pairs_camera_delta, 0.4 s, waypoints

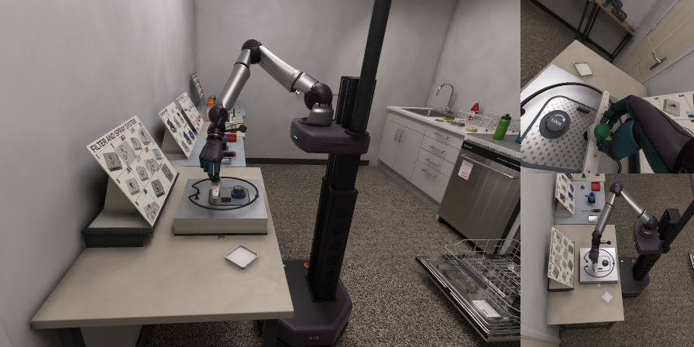R -169 10 1043, -5 89 45, -11 44 -89, 22, tips 15 25 124, 24 63 125, 6 62 125, -10 40 63, -21 39 57. Base. Camera 589, 6 -92 -40

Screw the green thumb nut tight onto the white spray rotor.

position x=+1 y=+1 z=+1 rotation rx=-1.7 ry=+30.4 rz=+12.8 grip=-16 thumb thumb_x=+1 thumb_y=+12 thumb_z=-3 index index_x=-1 index_y=-7 index_z=-2 middle middle_x=+0 middle_y=-6 middle_z=-2 ring ring_x=+0 ring_y=+1 ring_z=-5 little little_x=+0 little_y=+1 little_z=-4 | base forward=+0 left=+0 turn_left=+0.0
